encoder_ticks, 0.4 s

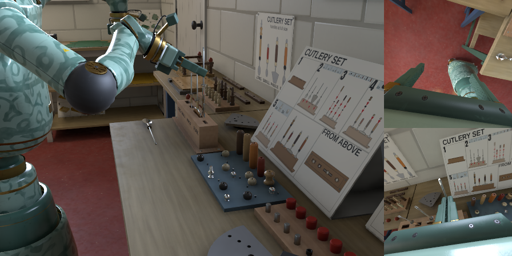R joints 62 43 -63 128 42 -103 -78, 558 -169 210, 88 0 -48, -1 -100 0, 2. L joints 134 69 -127 127 -111 96 -156, 387 317 190, 0 0 -100, 0 -100 0, 110. Torso joints 303. Base. Camera 295 -1134 402, 22 92 -33, 97 -24 -1
2751,2533,1326,3500,2526,872,1163,2,3576,2836,597,3488,779,3140,270,110,303,0,0,2048

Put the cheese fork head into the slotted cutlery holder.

2746,2533,1318,3486,2505,896,1156,0,3576,2836,598,3488,780,3140,270,110,303,0,0,2048
